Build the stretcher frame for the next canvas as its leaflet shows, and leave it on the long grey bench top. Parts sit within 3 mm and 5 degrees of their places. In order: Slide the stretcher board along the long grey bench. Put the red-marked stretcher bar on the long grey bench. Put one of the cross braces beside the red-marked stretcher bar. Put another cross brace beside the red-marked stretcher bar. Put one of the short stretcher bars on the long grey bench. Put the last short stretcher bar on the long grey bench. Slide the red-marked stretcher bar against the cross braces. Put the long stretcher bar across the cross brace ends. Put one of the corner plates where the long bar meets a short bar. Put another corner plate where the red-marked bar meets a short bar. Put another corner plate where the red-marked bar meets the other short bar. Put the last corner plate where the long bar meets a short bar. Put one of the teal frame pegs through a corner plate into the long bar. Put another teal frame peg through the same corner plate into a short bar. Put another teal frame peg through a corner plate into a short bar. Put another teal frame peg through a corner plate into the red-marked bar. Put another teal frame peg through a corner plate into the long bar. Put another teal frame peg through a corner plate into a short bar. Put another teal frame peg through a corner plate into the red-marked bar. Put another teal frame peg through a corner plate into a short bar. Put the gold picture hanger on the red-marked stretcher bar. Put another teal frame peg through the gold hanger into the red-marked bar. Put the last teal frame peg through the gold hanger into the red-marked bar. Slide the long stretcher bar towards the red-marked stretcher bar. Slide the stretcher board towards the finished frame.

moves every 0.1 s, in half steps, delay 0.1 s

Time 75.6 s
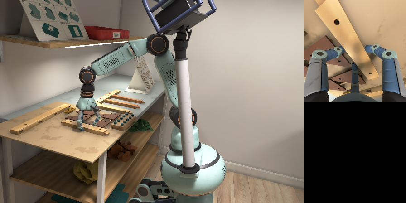C517 R433625521500600500402500479052t500466645i531517646m471515646e507521536

R502454508t500506500
R508454523i491494498m506500499
R515462546
R525476573t500503499
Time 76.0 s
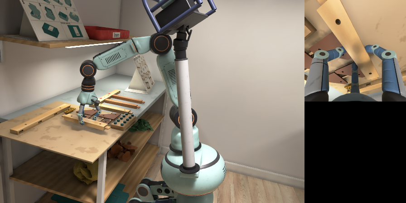C517 R434617523500600500402500479049t500469646i531518647m472515646e511519538

R529488591
R534494600
R537498605500498500500m505502499
R535500606
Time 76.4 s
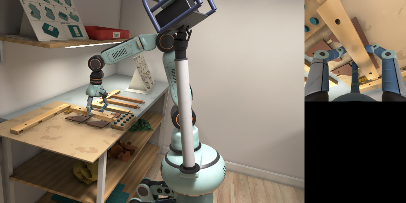C517 R440613541500600500402500479049t500469646i531518647m473515646e519516541

R535500606
R535500606
R536500603
R535500606
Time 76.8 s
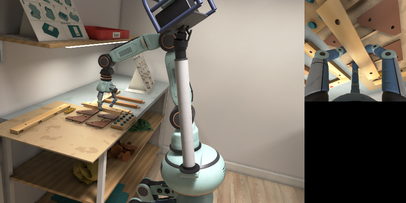C517 R448613564500600499403499478049t500469646i532518647m473515646e524515543

R535500606m505497499
R535500606
R535500606502498499500
R535500606t500504499m505500499
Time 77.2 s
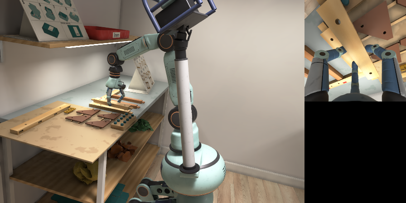C517 R456613587500600499403499478049t500469646i531518647m473514646e523516545

R535500606
R537502605
R536502603
R535500606
